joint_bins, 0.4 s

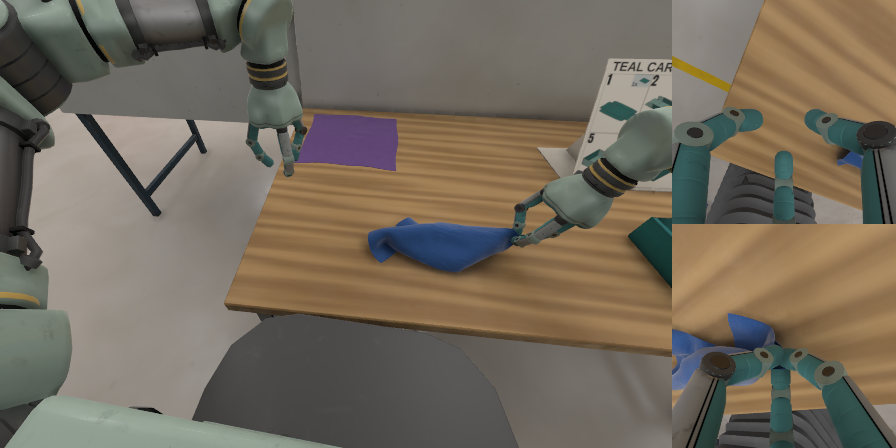R joints 96 61 -95 100 -102 95 -22, 480 -302 862, 0 31 -95, -86 -48 -15, 0, tips 0 -8 144, 0 2 147, -10 2 145. L joints 113 33 -103 91 -107 109 -9, 526 180 961, 0 0 -100, 87 -49 0, 42, tips 0 29 147, 25 -15 146, -25 -15 146. Torso joints 246. Base. Head 9 49. Camera 103 10 1279, 65 10 -75, 15 -99 0

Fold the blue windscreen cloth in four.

128 128 128 128 128 128 128 29 128 128 128 128 128 128 128 128 128 128 128 128 128 128 128 128 76 128 128 128 128 128 128 128 128 128 128 128 128 128 128 128
